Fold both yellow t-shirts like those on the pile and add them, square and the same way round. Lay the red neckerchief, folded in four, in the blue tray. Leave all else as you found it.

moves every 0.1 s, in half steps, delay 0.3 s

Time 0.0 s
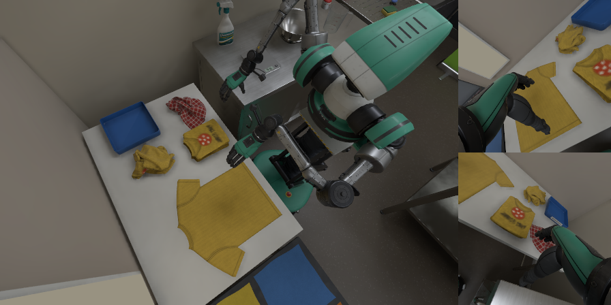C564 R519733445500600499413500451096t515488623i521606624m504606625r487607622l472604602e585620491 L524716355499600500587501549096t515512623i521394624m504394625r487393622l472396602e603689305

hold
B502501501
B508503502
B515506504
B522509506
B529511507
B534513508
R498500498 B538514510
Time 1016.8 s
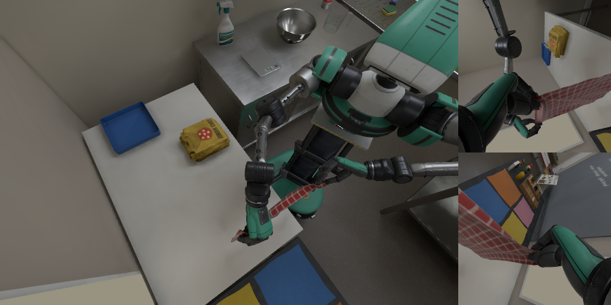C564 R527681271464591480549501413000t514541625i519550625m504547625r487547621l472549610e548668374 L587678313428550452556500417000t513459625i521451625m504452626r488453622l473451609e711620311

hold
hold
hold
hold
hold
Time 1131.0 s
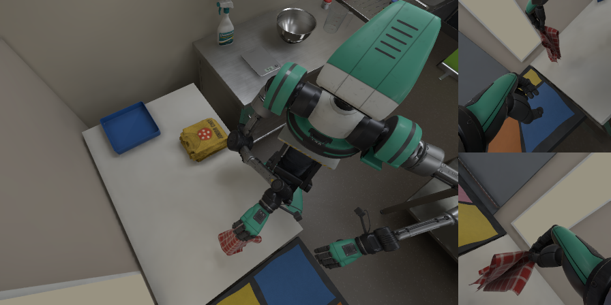C564 R524715272455585473452451427000t514540625i519552626m504549626r487547622l472549609e525724373 L601729260475597491592526529029t515475624i521432626m504431625r487431622l473430609e711665299

hold
hold
hold
hold
hold
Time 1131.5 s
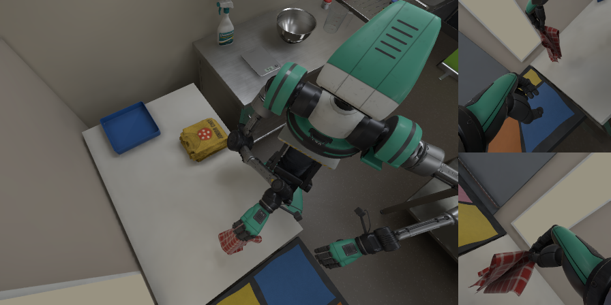C564 R524715272455585473452451427000t514540625i519552626m504549626r487547622l472549609e525724373 L601729260475597491592526529029t515475624i521432626m504431625r487431622l473430609e711665299

hold
hold
hold
hold
hold
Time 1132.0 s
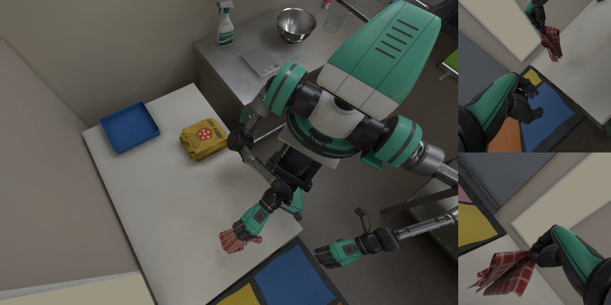C564 R524715272455585473452451427000t514540625i519552626m504549626r487547622l472549609e525724373 L601729260475597491592526529029t515475624i521432626m504431625r487431622l473430609e711665299

hold
hold
hold
hold
hold
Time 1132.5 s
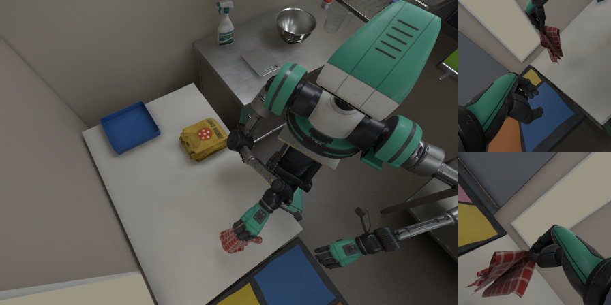C564 R524715272455585473452451427000t514540625i519552626m504549626r487547622l472549609e525724373 L601729260475597491592526529029t515475624i521432626m504431625r487431622l473430609e711665299

hold
hold
hold
R498498502
R496498502500502500500
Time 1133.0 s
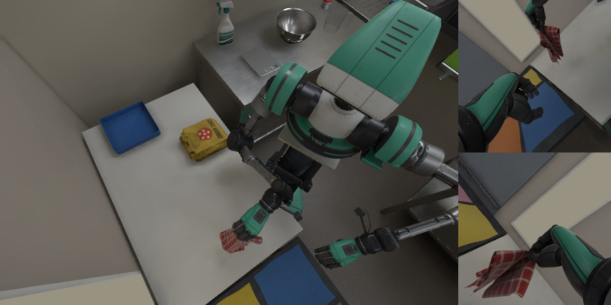C564 R524715272455585473452451427000t514540625i519552626m504549626r487547622l472549609e525724373 L601729260475597491592526529029t515475624i521432626m504431625r487431622l473430609e711665299

R490498504
R486498506500504500500
R480498509500506500500
R476498511500508500500
R468496513500510500500
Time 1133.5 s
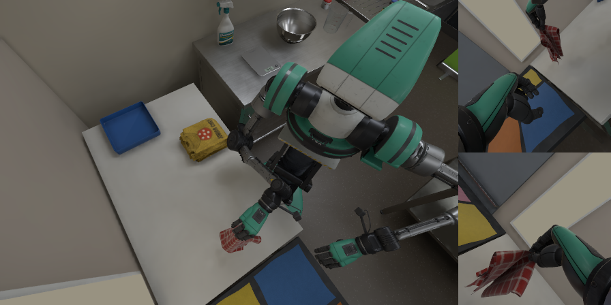C564 R523715273455585473450451428000t514540625i519552626m504549626r487547622l472549609e525724374 L601729260475597492592526529029t515475624i521432626m504431625r487431622l473430609e711665299

R464496515498512500500
R461496519498512500500
R457496521500514498500
R451496524500516498500
R447496526500518500500
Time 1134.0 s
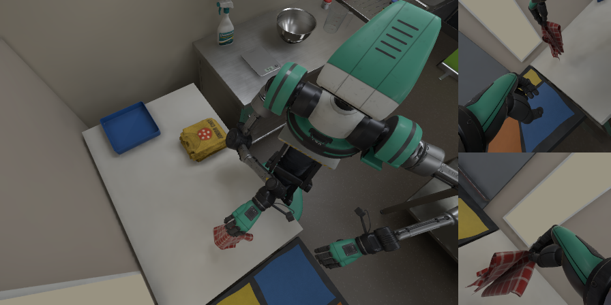C564 R515714276453585477445451433000t514540625i519552626m504548626r487547622l472549609e523724375 L601729260475597492592526529029t515475624i521432626m504431625r487431622l473430609e711665299

R443496530500518500500e480494515
R441494532500518500500
R441494532500518500500
R443496534500520500500
R443498534498520500500
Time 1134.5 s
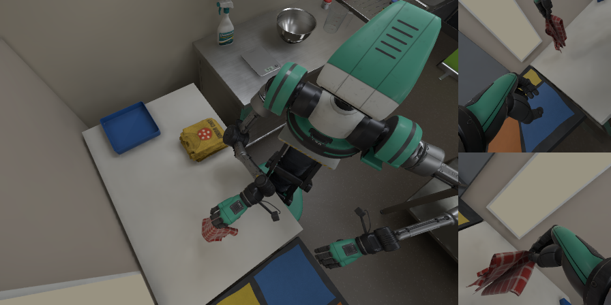C564 R501714283451586484435452442000t515540625i519552626m504548626r487547622l472549609e520723379 L601729260475597492592526529029t515475624i521432626m504431625r487431622l473430609e711665299

R443498534498520500500
R443496536500520498500
R445498538500520498500e484492515
R445500538498522500500
R445498538496522500500
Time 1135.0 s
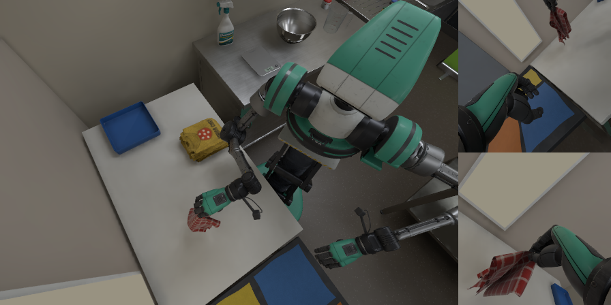C564 R484713293450586493424452456000t515540625i519552626m504548626r487547622l472549609e516722383 L601729260475597491592526529029t515475624i521432626m504431625r487431622l473430609e711665299

R445498540498522498500
R445498540498522498500
R445500540498522498500
R445498542498522498500
R447498544498522498500
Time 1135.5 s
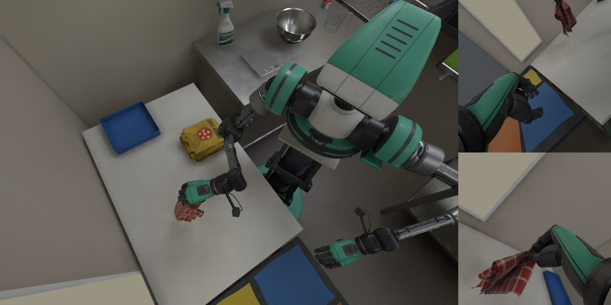C564 R469713304450587501416453473000t515540625i519553626m504548626r487547622l472549609e514721387 L601729260475597491592526529029t515475624i521432626m504431625r487431622l473430609e711665299

R447498544496522498500e486492514
R449498544496520498500
R449498546498520500500
R452500548498522498500
R454498548498522498500
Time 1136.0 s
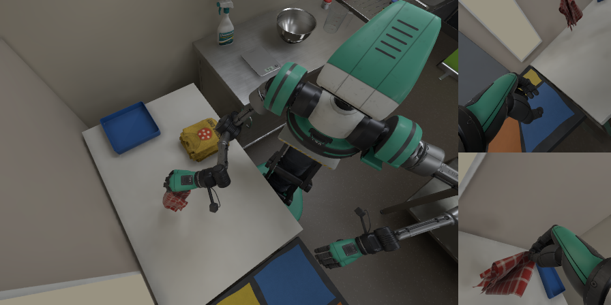C564 R455713315453588508412454491000t515540625i519553626m504548626r487547622l472549609e511720390 L601729260475597491592526529029t515475624i521432626m504431625r487431622l473430609e711665299

R456498547498522498500
R456500549496522500500
R456502549496520500500
R456502551496520498500e488492514
R458504549496520498500e488490514
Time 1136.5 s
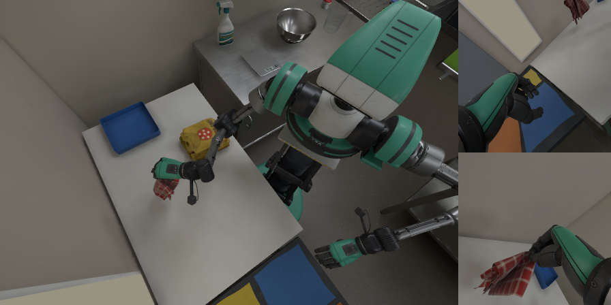C564 R444714327457589515411455508000t515540625i519553626m504548626r487547622l472549609e509718392 L601729260475597491592526529029t515475624i521432626m504431625r487431622l473430609e711665299

R460504549496520498500
R465506545498518498500i501485494
R469506541498516500500
R473506537498514500500
R475504533498512500500
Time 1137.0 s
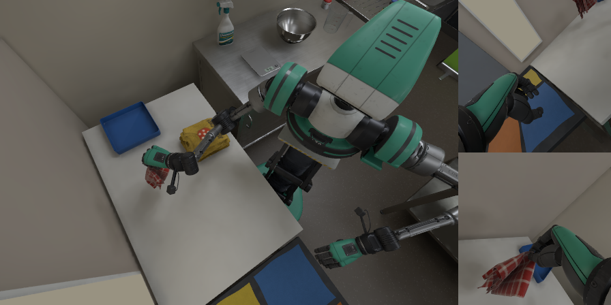C564 R432715341462590520413458527000t516541625i519553626m504548626r487547622l472549609e507716395 L601729261475597491592526529029t515475624i521432626m504431625r487431622l473430609e711665299

R479504529498510500500
R483504525498510500500
R489502520498508500500
R491500516500506500500
R492502510
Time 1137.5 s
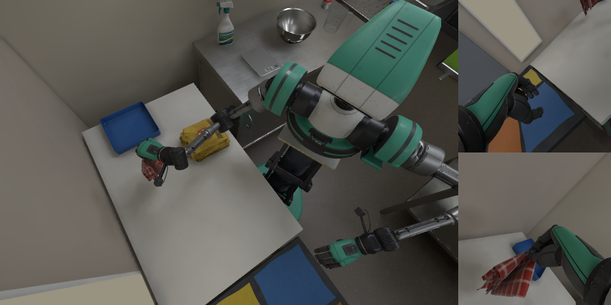C564 R426717349464591522417458537000t516541625i520553626m504548626r487547622l472549609e506716397 L601729261475597491592526529029t515475624i521432626m504431625r487431622l473430609e711665299

R496500506500502500500
hold
hold
R500500500
hold
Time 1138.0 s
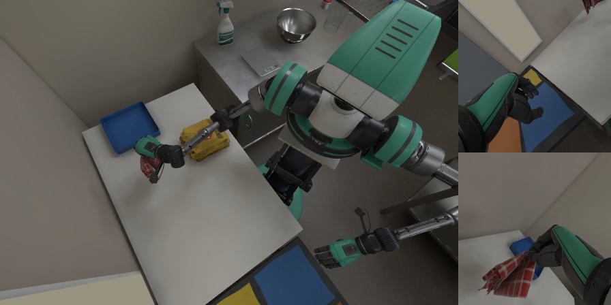C564 R424718352465591523418459539000t516541625i520553626m504548626r487547622l472549609e506716397 L601729260475597491592526529029t515475624i521432626m504431625r487431622l473430609e711665299

hold
hold
hold
hold
hold
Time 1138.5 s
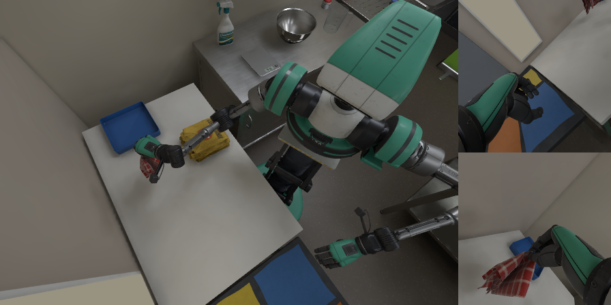C564 R424718352465591523418459539000t516541625i520553626m504548626r487547622l472549609e506716397 L601729260475597491592526529029t515475624i521432626m504431625r487431622l473430609e711665299

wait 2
R498502502498502498500
R496504506
R494508508498504498500
R492512510498506498500
R492514512498508496500
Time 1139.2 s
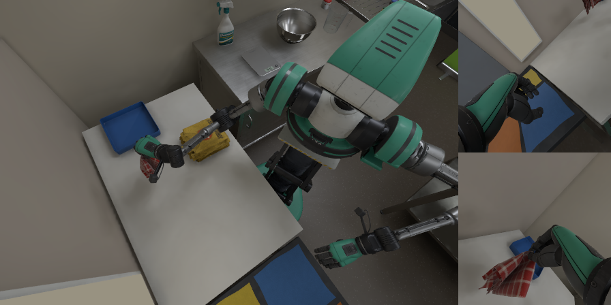C564 R424718353466591522418460540000t516541625i520553626m504548626r487547622l472549609e506716397 L601729260475597491592526529029t515475624i521432626m504431625r487431622l473430609e711665299

R491516516498508496500
R489520518498510496500
R487522520498512496500
R485522523496512496500
R485522523496512496500
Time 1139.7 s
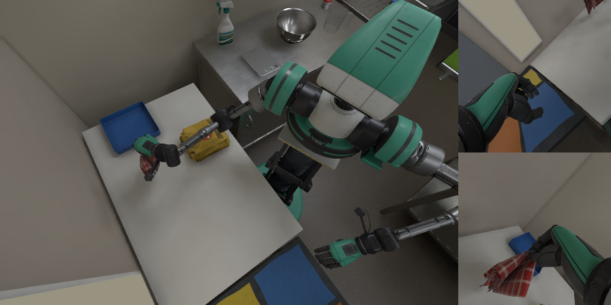C564 R422722356470593523419463546000t517541625i520553626m504548626r487547622l472549609e506716397 L601729260475597491592526529029t515475624i521432626m504431625r487431622l473430609e711665299

R485524523498510494500
R485522525498508496500
R485522525496504498500
R485524525496502500500
R485524527498502500500e499500518
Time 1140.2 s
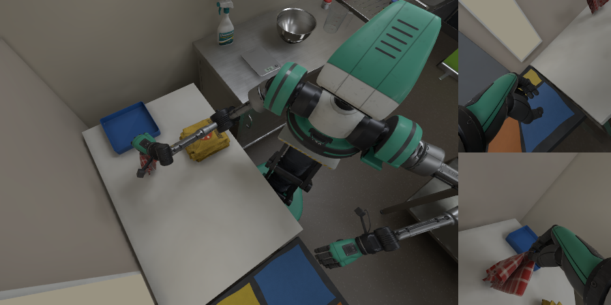C564 R419728361477594524423467555000t517541625i520554626m504548626r487547622l472549609e505715396 L601729260475597491592526529029t515475624i521432626m504431625r487431622l473430609e711665299

R483524527498502498500
R483522527496502498500
R483522527
R483522527498502500500
R483520527496502500500
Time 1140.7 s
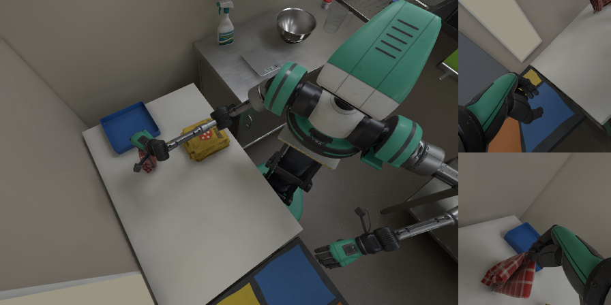C564 R414736369479595521424471558000t517541625i520554626m504548626r487547622l472549609e505716400 L601729261475597491592526529029t515475624i521432626m504431625r487431622l473430609e711665299

R483520527496502500500
R483518527
R483518529
R483514529498500502500
R483514529
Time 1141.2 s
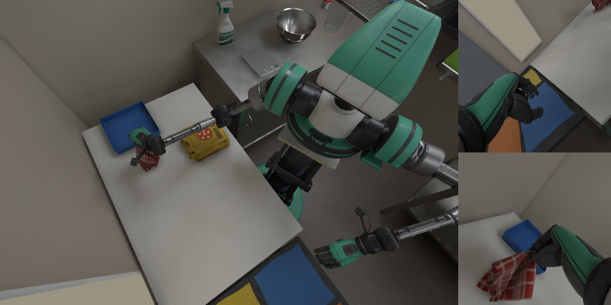C564 R409741376480596519425472560000t517541625i520554626m504548626r487547622l472549609e506716402 L601729261475597491592526529029t515475624i521432626m504431625r487431622l473430609e711665299

R481514529
R481514531498500502500
R483514529
R483512527
R485508525498498502500
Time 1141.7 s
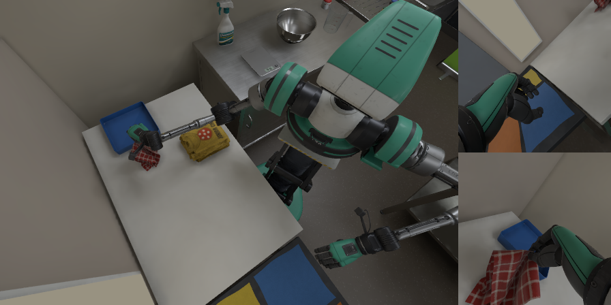C564 R405746384479596518425472560000t517541625i520554626m504548626r487547622l472549609e505715406 L601729260475597491592526529029t515475624i521432626m504431625r487431622l473430609e711665299

R487506520
R491506516
R492504512
R494504508
R496502506
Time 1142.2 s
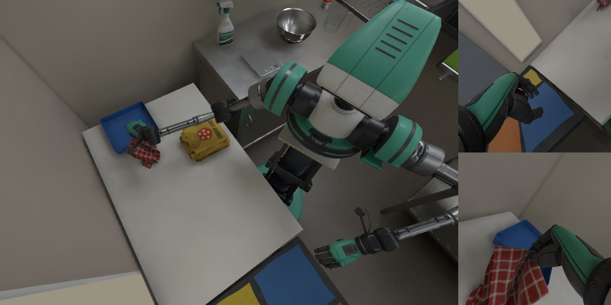C564 R401748389478596516425472560000t517541625i520554626m504548626r487547622l472549609e505715408 L601729261475597491592526529029t515475624i521432626m504431625r487431622l473430609e711665299

hold
hold
hold
hold
hold
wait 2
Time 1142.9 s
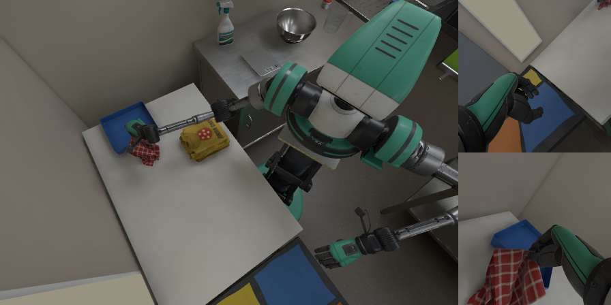C564 R400749391477596516425472560000t517541625i520554626m504548626r487547622l472549609e505714408 L601729260475597491592526529029t515475624i521432626m504431625r487431622l473430609e711665299

R498500502
R496502506500502500500
R492504512
R490506514498504498500
R489508518498504498500
R489510520500504498500
R487510522500504500500
R487508522498504500500
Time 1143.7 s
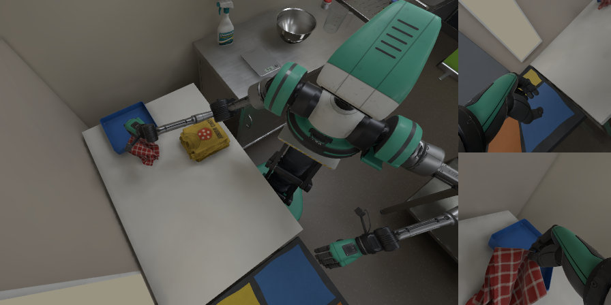C564 R398751394479596516426474562000t517541625i520554626m504548626r487547622l472549609e504713408 L601729261475597491592526529029t515475624i521432626m504431625r487431622l473430609e711665299

R487508522498506498500
R487508522
R485508523500504500500
R485508523498504502500
R485506523
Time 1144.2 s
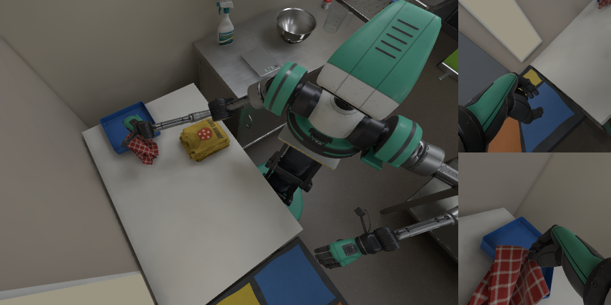C564 R395753399481597516428475565000t517541625i520554626m504548626r487547622l472549609e501711407 L601729261475597491592526529029t515475624i521432626m504431625r487431622l473430609e711665299

R487508524498502502500
R487508522
R487508522500504502500
R487506522500504502500
R487506522
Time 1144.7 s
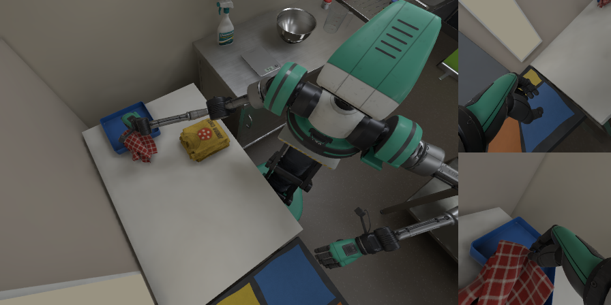C564 R391756405480597515430475567000t517541625i520554626m504548626r487547622l472549609e500708407 L601729261475597491592526529029t515475624i521432626m504431625r487431622l473430609e711665299

R489506520498502500500
R491506516
R492502512500502502500
R494500510
R496500506
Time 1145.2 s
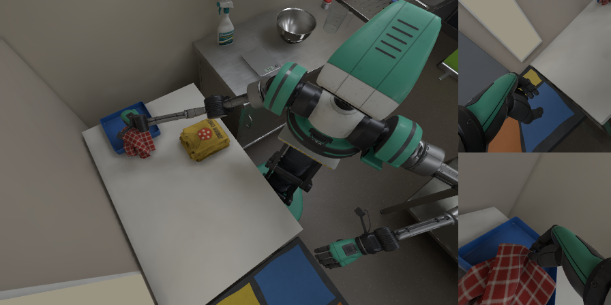C564 R387758410480597514432476569000t517541625i520554626m504548626r487547622l472549609e497704405 L601729261475597491592526529029t515475624i521432626m504431625r487431622l473430609e711665299

hold
hold
hold
hold
hold
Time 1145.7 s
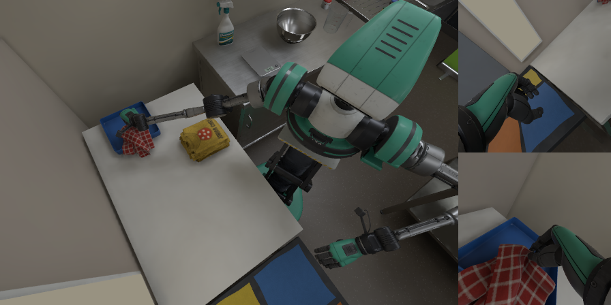C564 R387758411479597515432475569000t517541625i520554626m504548626r487547622l472549609e496703405 L601729261475597491592526529029t515475624i521432626m504431625r487431622l473430609e711665299

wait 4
R500498498498500500500
R500496498
R502494496498502498500
R504492494496504498500
R504488492496504498500
R506488492494506498500
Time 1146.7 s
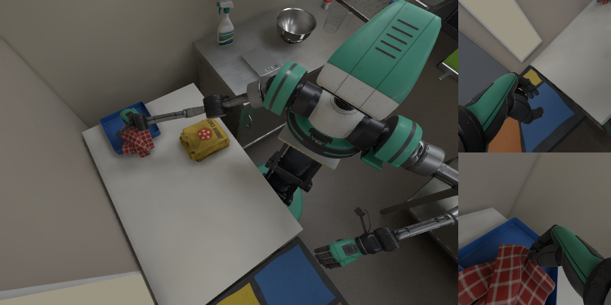C564 R387758411479597514432475569000t517541625i520554626m504548626r487547622l472549609e496703405 L601729261475597491592526529029t515475624i521432626m504431625r487431622l473430609e711665299

R506490490494506498500
R506492488492506498500
R504494488492506498500
R504496490492506496500
R504502490492506498500
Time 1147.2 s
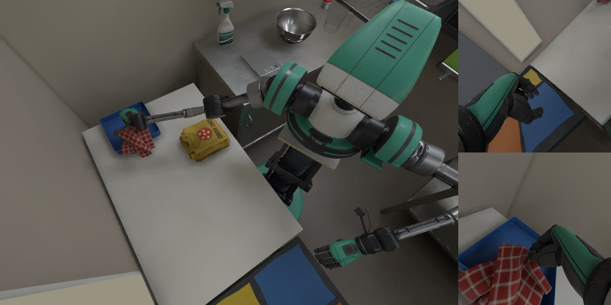C564 R388755409481598510435480574000t517541625i520554626m504548626r487547622l472549609e496703404 L601729261475597491592526529029t515475624i521432626m504431625r487431622l473430609e711665299

R506506490490506500500
R506510490490506500500
R504512492492506500500
R502516494492504500500
R502516496490504500500
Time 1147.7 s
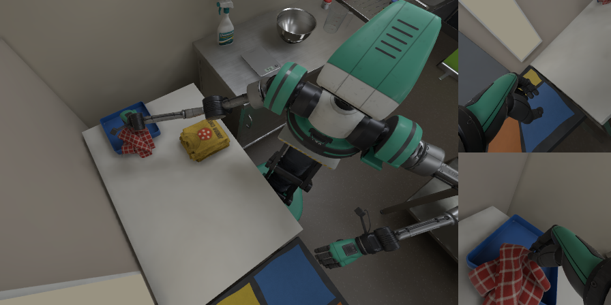C564 R389755405483598503440487579000t517541625i520554626m504548626r487547622l472549609e496703403 L601729260475597491592526529029t515475624i521432626m504431625r487431622l473430609e711665299

R502516498490504498500
R500516498490504498500
R500516498490502498500
R500516500492502498500
R500514502494500498500
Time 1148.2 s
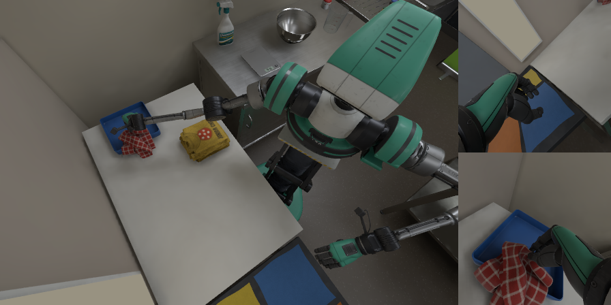C564 R390760403484599496443494582000t517541625i520554626m504548626r487547622l472549609e495702401 L601729261475597491592526529029t515475624i521432626m504431625r487431622l473430609e711665299

R500510502494500500500
R500508502
R500504500498500500500
R500502500
R500500500
